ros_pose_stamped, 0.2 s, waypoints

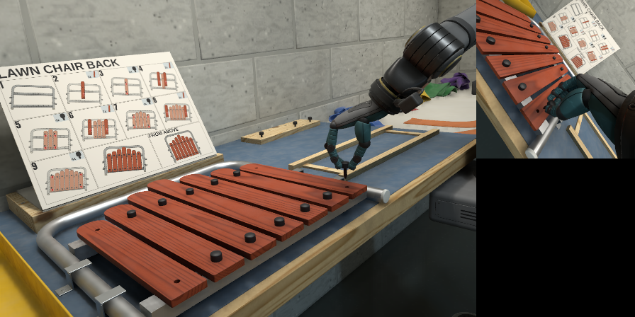R 189 508 84, 11 3 -99, 96 27 11, 8, tips 13 30 104, 20 50 105, 5 51 105. Base. Camera -163 1063 289, 72 -64 -27, -68 -73 -10
pose: {position: {x: 0.1887, y: 0.5080, z: 0.0840}, orientation: {x: 0.603, y: 0.796, z: 0.044, w: 0.033}}
gripper: {position: 0.0079}
thumb: {thumb_x: 0.0128, thumb_y: 0.0298, thumb_z: 0.1041}
index: {index_x: 0.0203, index_y: 0.0499, index_z: 0.1050}
middle: {middle_x: 0.0053, middle_y: 0.0505, middle_z: 0.1047}
base: {forward: 0.0000, left: 0.0000, turn_left: 0.000}

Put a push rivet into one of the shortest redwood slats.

pose: {position: {x: 0.1880, y: 0.5091, z: 0.0819}, orientation: {x: 0.603, y: 0.796, z: 0.044, w: 0.032}}
gripper: {position: 0.0000}
thumb: {thumb_x: 0.0139, thumb_y: 0.0389, thumb_z: 0.1012}
index: {index_x: 0.0187, index_y: 0.0455, index_z: 0.1033}
middle: {middle_x: 0.0051, middle_y: 0.0459, middle_z: 0.1028}
base: {forward: 0.0000, left: -0.0002, turn_left: 0.000}
